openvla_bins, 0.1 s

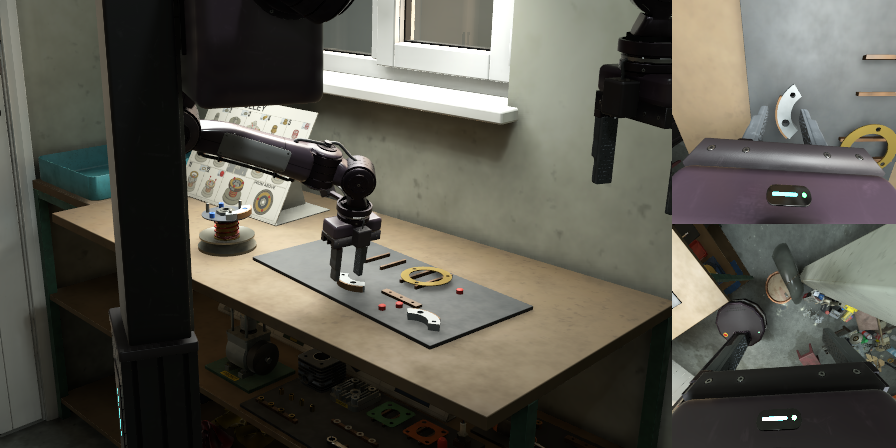R 315 -39 888, 0 95 31, 33 30 -90, 110. L 22 95 1711, -10 89 45, 83 -17 52, 45. Base. Camera 1466, 0 -95 -31

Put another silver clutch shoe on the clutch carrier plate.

128 128 128 128 128 128 255 128 130 129 128 128 128 104 128 128 128
